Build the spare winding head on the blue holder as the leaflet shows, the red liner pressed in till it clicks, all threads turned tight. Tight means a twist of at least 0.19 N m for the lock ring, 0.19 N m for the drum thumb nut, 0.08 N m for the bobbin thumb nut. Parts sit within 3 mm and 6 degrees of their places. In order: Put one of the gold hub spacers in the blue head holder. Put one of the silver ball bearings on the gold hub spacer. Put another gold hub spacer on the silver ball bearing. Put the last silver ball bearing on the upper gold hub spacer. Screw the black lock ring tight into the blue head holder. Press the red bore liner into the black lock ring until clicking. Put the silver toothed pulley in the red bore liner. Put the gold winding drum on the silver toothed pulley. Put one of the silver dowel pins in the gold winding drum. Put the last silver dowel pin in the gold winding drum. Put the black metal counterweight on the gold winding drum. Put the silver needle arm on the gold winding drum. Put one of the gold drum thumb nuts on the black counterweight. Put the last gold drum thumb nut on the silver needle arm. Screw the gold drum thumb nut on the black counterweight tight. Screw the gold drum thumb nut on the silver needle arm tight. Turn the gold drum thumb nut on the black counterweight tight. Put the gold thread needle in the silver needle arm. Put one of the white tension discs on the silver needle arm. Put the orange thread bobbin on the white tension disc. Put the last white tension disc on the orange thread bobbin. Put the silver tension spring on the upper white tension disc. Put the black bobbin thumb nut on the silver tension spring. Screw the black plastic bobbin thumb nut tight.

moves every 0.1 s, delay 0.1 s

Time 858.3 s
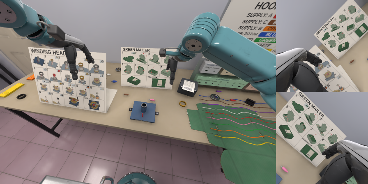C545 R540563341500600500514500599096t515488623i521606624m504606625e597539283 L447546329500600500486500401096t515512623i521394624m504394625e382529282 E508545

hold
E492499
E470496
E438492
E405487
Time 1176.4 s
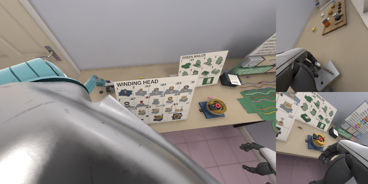C558 R614617239500600500549500587057t515510624i524582625m507583625e610539151 L442679368500600500422500438034t516487610i515420611m506456574e423598293 E539558

L500502500t500497500i500502499m500500499
L500502500t500498498i500501497m499500500
L500502500t500498500i500502500m500500499
L500502500t501494498i501506498m500500498
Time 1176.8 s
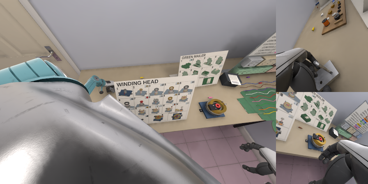C558 R614617239500600500549500587057t515510624i524582625m507583625e610539151 L442680368500600500422500438031t516485608i516422608m506456574e423598294 E539558

Lt500499500i500501500m501500500
Lt501495498i501505498m500500499
Lt500501499i500499500m500500501
Lt501495498i501506499
Lt501489497i502511497m500500497
Lt501484496i502516495
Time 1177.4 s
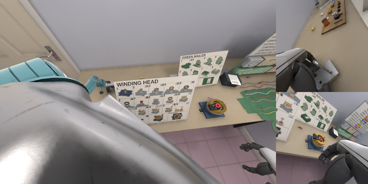C558 R614617239500600500549500587057t515510624i524582625m507583625e610539151 L442681368500600500422500438025t516481606i517426607m506456574e424598294 E539558

hold
Lt501484495i502515494m500500497
Lm500500497
Lm500500497
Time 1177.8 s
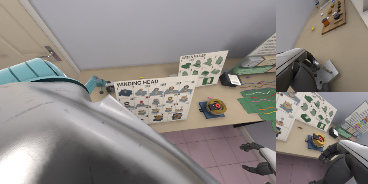C558 R614617239500600500549500587057t515510624i524582625m507583625e610539151 L442680368500600500422500438024t517480607i516426607m506456569e424598294 E539558

Lt501484495i503516494m500500497
hold
L500500500m500500497
L500497500
L500493500
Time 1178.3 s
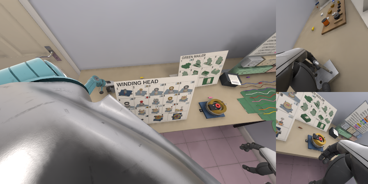C558 R614617239500600500549500587057t515510624i524582625m507583625e610539151 L442680368500600500422500438024t517480607i517426608m506456565e423598293 E539558

L500486500m500499498
L500482500
L500484500
L500489500
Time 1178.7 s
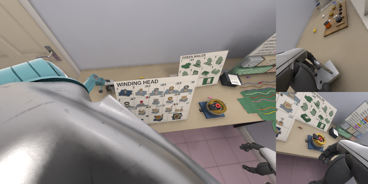C558 R614617239500600500549500587057t515510624i524582625m507583625e610539151 L442675368500600500422500438024t517480607i517426608m506455563e420597291 E539558

hold
L500498500
hold
hold
L500500500
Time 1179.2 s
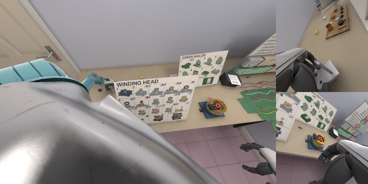C558 R614617239500600500549500587057t515510624i524582625m507583625e610539151 L442672368500600500422500438024t517480607i517426608m506455563e419597290 E539558

L500499500
L500496500
L500492500
L500488500
L500482500
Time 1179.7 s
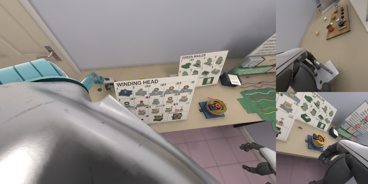C558 R614617239500600500549500587057t515510624i524582625m507583625e610539151 L443669368500600500422500438024t517480607i517426608m506455563e418596289 E539558

L500475499
L501468499
L501463499e489494493
L501459499
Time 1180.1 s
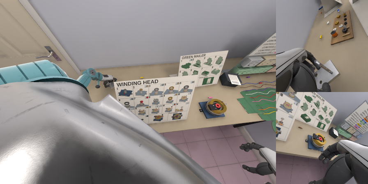C558 R614617239500600500549500587057t515510624i524582625m507583625e610539151 L443657368500600500422500438024t517480607i517426608m506455563e413594286 E539558

L501456498
L501454498
L501453498
L502453499
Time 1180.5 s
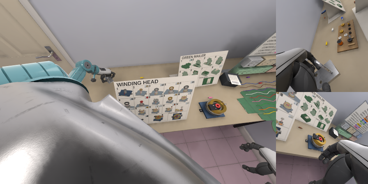C558 R614617239500600500549500587057t515510624i524582625m507583625e610539151 L443638367500600500422500438024t517480607i517426608m506455563e407589285 E539558

L502453498
L502453498
L501453498
L501453498
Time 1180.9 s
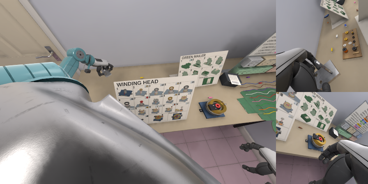C558 R614617239500600500549500587057t515510624i524582625m507583625e610539151 L444618366500600500422500437024t517480607i517426608m506455563e402584287 E539558

L502453499500501500500
L502453499
L501453498
L501454498
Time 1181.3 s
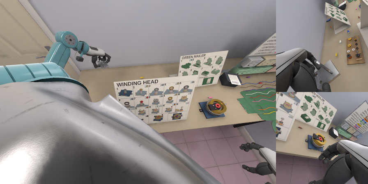C558 R614617239500600500549500587057t515510624i524582625m507583625e610539151 L444598365500600500421500438024t517480607i517426608m506455563e398578293 E539558

L502455498
L502459499
L502466499
L501474499
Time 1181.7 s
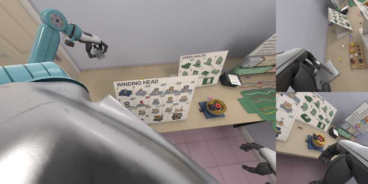C558 R614617239500600500549500587057t515510624i524582625m507583625e610539151 L445581365500600500421500438024t517480607i517426608m506455563e397572300 E539558

L500482499
L500490500
hold
hold
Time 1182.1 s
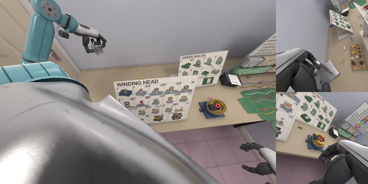C558 R614617239500600500549500587057t515510624i524582625m507583625e610539151 L445576365500600500421500438024t517480607i517426608m506455563e396569302 E539558

L500500500
hold
B501499500
B505496497
B512491493
B521484487
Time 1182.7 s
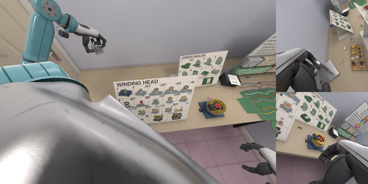C558 R615616239500600500549500587057t515510624i524582625m507583625e611539151 L445576365500600500421500438024t517480607i517426608m506455563e399569303 E539558

B530477482
B538471478
B544466475
B548462472
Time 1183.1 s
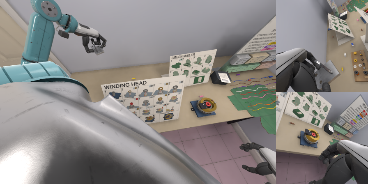C558 R614617239500600500549500587057t515510624i524582625m507583625e612539151 L445576365500600500421500438024t517480607i517426608m506455563e401569304 E539558

B550460470
B551459469
B551460469
B549461470
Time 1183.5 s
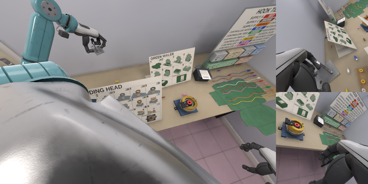C558 R614617239500600500549500587057t515510624i524582625m507583625e612539151 L445576365500600500421500438024t517480607i517426608m506455563e401569304 E539558

B546464472
B541468476
B534473480
B527479484
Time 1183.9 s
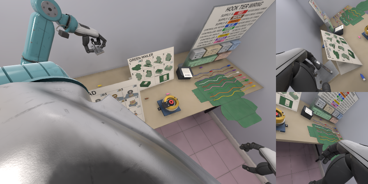C558 R614617239500600500549500587057t515510624i524582625m507583625e611539151 L445576365499600500421499438024t517480607i517426608m506455563e398569303 E539558

B519486488
B510493494
hold
hold
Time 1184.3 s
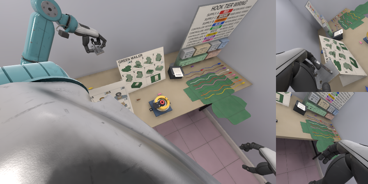C558 R614617239500600500549500587057t515510624i524582625m507583625e609539151 L445576364499600500421499438024t517480607i517426608m506455563e396569302 E539558

hold
hold
hold
hold
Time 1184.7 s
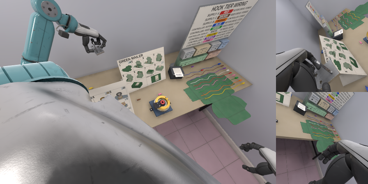C558 R614617239500600500549500587057t515510624i524582625m507583625e610539151 L445576365500600500421500438024t517480607i517426608m506455563e396569302 E539558

hold
hold
Le504505502
Le508510504
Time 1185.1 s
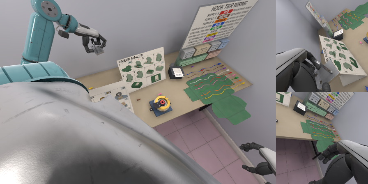C558 R614617239500600500549500587057t515510624i524582625m507583625e610539151 L445576365500600500421500438024t517480607i517426608m506455563e397570303 E539558

Le511512505
L502500500500499500500
L507501502500496500500e506505503
L515504503500492500500
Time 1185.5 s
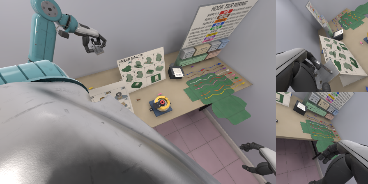C558 R614617239500600500549500587057t515510624i524582625m507583625e610539151 L446576365500600500422500437024t517480607i517426608m506455563e400574304 E539558

L525506506500486500500
L534508508500480500500
L541510510500476500500
L545511511500475500500
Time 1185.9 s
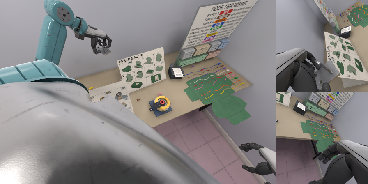C558 R614617239500600500549500587057t515510624i524582625m507583625e610539151 L457579367499600499439499421024t517480607i517426608m506455563e402572309 E539558

L546512511501474500500e514485531
L546512511501474499500e523488535
L544511511501474499500e534495536
L542510511501474499500e545505533
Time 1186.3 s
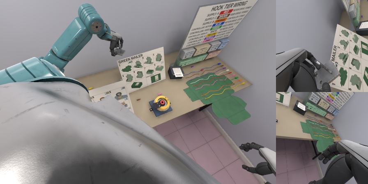C558 R614617239500600500549500587057t515510624i524582625m507583625e610539151 L476584372499600499472499404024t517480607i517426608m506455563e412567323 E539558

L544511511501474499500e557514528
L546511511500474500500
L547511510500475500500
L546513507501476500500e558501516
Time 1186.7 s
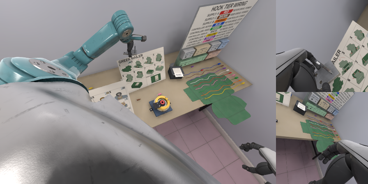C558 R614617239500600500549500587057t515510624i524582625m507583625e610539151 L495589376500600499510499401024t517480607i517426608m506455563e438573333 E539558

L542517501501479500500e542483518
L537520496501482500500e531477517
L532524488500487500500e527485510
L529528481500490499500e525496502
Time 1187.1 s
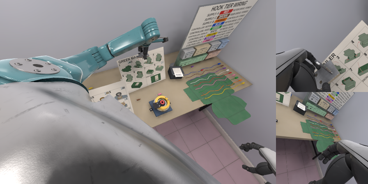C558 R614617239500600500549500587057t515510624i524582625m507583625e610539151 L512596376499600500538500408024t517480607i517426608m506455563e454566339 E539558

L528531477500493499500e525503497
L527532475500494499500e526508494
L526532474500494500500e527511491
L527532475500494500500e529514488
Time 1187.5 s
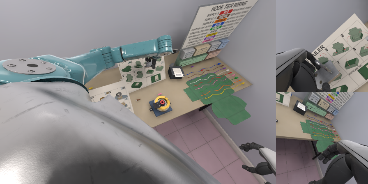C558 R614617239500600500549500587057t515510624i524582625m507583625e610539151 L524609366500600500548500412024t517480607i517426608m506455563e465569336 E539558

L527531475500495500500e529515485
L527531474e528516483
L527530474e526514482
L527530473500502499500e525513481
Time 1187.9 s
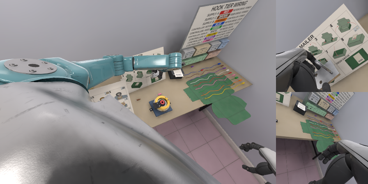C558 R614617239500600500549500587057t515510624i524582625m507583625e610539151 L535622356499600500553500415024t517480607i517426608m506455563e477575329 E539558

L528529473500506499500e523511481
L529528473500509500500e522510481
L528528472500510500500e522509480
L527527473500509500500e521508479
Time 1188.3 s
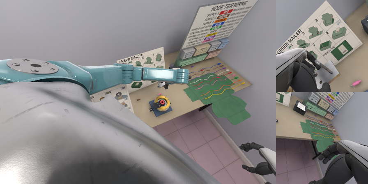C558 R614617239500600500549500587057t515510624i524582625m507583625e610539151 L547635344499600500545500411024t517480607i517426608m506455563e487579321 E539558

L525524476500508499500e519506480
L521520480500507499500
L514513486500506499500
L508508492
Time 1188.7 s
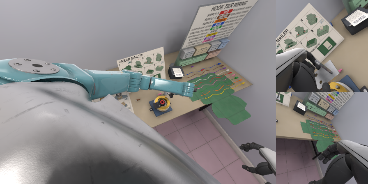C558 R614617239500600500549500587057t515510624i524582625m507583625e610539151 L556645335500600500535500406024t517480607i517426608m506455563e494581313 E539558

L503503497500501500500
hold
L501500500
hold
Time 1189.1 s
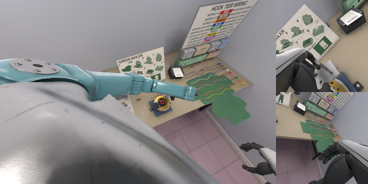C558 R614617239500600500549500587057t515510624i524582625m507583625e610539151 L558646333500600500533500406024t517480607i517426608m506455563e495582312 E539558

hold
L500501500500500499500
L501504499
L503508498500500499500
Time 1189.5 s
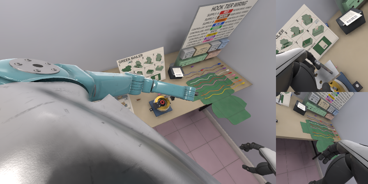C558 R614617239500600500549500587057t515510624i524582625m507583625e610539151 L558647333501600500533500406024t517480607i517426608m506455563e495582312 E539558

L505510497501500499500
L504511497501500498500
L503511497
L501510499
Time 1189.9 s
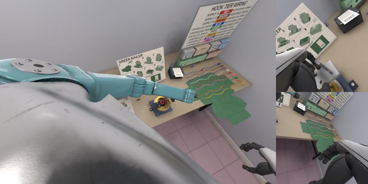C558 R614617239500600500549500587057t515510624i524582625m507583625e610539151 L560651332502600501533500406024t517480607i517426608m506455563e497583309 E539558

L500509500
L500508500
L500506500e504497500
L501504500e504495502
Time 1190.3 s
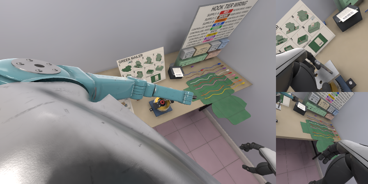C558 R614617239500600500549500587057t515510624i524582625m507583625e610539151 L560655332502600501533500406024t517480607i517426608m506455563e498583308 E539558

L500502500e503496502
Le501499501
L500500500
hold
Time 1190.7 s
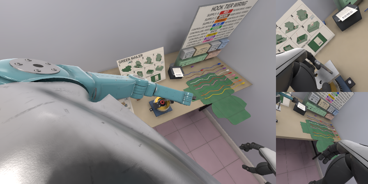C558 R614617239500600500549500587057t515510624i524582625m507583625e610539151 L560656332503600501533500406024t517480607i517426608m506455563e498582308 E539558

hold
L500500500
L500501500
L500503500e503497501
L500505500e504496501
L500505501
L500505500
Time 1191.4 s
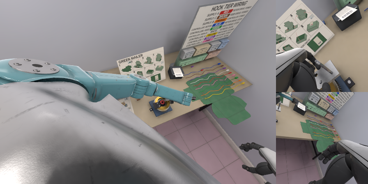C558 R614617239500600500549500587057t515510624i524582625m507583625e610539151 L560657332503600501533500406024t517480607i517426608m506455563e500581308 E539558

L500504500
hold
L500501499
hold
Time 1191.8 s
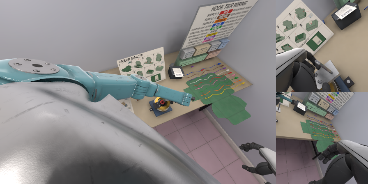C558 R614617239500600500549500587057t515510624i524582625m507583625e610539151 L560659332503600501533500406024t517480607i517426608m506455563e500581307 E539558

L500500500t502484496i502516493
hold
hold
hold
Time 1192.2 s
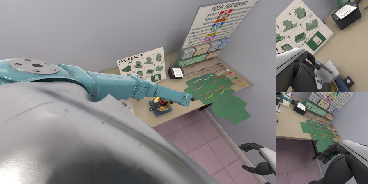C558 R614617239500600500549500587057t515510624i524582625m507583625e610539151 L560659332503600501533500406024t517480608i517427607m506455563e500581307 E539558

L500500500t500486496i502513494
Lt500494499i501506498
Lt500501500i500500501
Li500499500
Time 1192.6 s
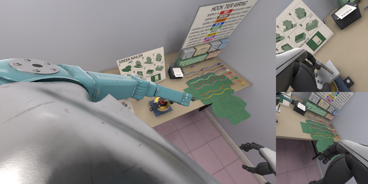C558 R614617239500600500549500587057t515510624i524582625m507583625e610539151 L560659332503600501533500406025t517481608i517427607m506455563e500581307 E539558

Lt499502500i500498500
Lt499502500i500498500
Lt497505501i499495501m500500501
Lt499505502i499495503m500501505
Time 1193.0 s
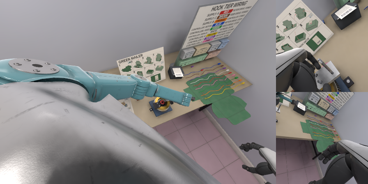C558 R614617239500600500549500587057t515510624i524582625m507583625e610539151 L560659332503600501533500406028t516483608i516424608m506455563e500581307 E539558

Lm500502507
Lt500501501m500502508
Lm500500506
L500500500m500499505
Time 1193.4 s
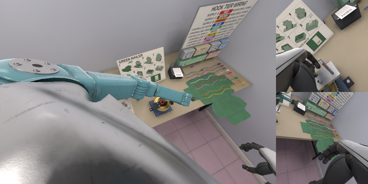C558 R614617239500600500549500587057t515510624i524582625m507583625e610539151 L560659332503600501533500406033t515487609i515420610m506458570e500581307 E539558

L500499500
L500498500
L500496500
L499491501
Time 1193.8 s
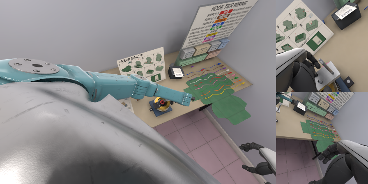C558 R614617239500600500549500587057t515510624i524582625m507583625e610539151 L560658332503600501533500406034t515487610i515420610m506456574e500581308 E539558

L499486502500501500500t500499498i500502497
L497479507500506500500t501495497i501505497
L494472512500512500500
L490467520500520501500t501495498i501504499e469486539
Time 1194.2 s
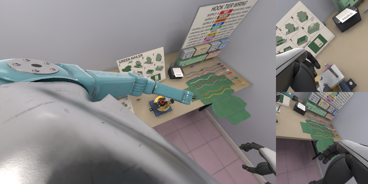C558 R614617239500600500549500587057t515510624i524582625m507583625e610539151 L559651334503600501528500404030t516484608i516423608m506456574e494579316 E539558

L487465526500526501500t501496499i501504500e463480543
L486463530501530501500t500498499i500503499e458475542
L485462531500531500500t500501500i500501500e455472538
L483464530500532500500t500501500i500501500e453470532
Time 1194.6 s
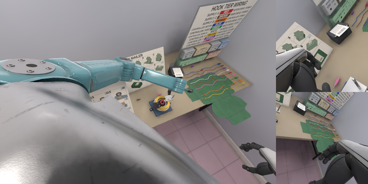C558 R614617239500600500549500587057t515510624i524582625m507583625e610539151 L554636345502600501490501401023t516480606i517427607m506456574e477569333 E539558

L480467528500532501500t500495499i501506499m500500498
L475474523500532501500t500497500i500501500m500500501
L470482518500532500500t500497499i500503499m500500499
L463490512500532500500t500501501i499497501m500500501
